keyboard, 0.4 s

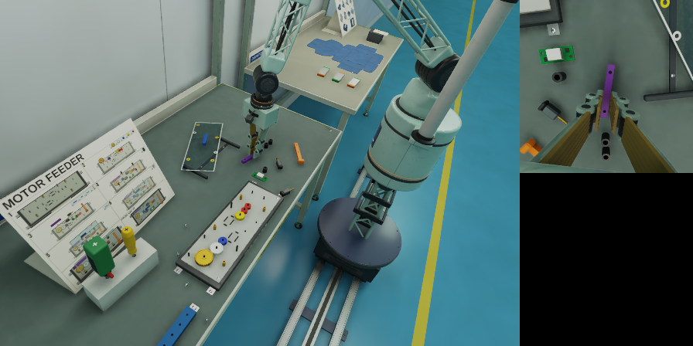R 92 876 1069, 0 100 0, -73 0 69, 13. Base. Camera 1705, 9 68 73, 99 -13 0

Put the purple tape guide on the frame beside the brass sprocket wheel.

> a4 r25 s12 x3
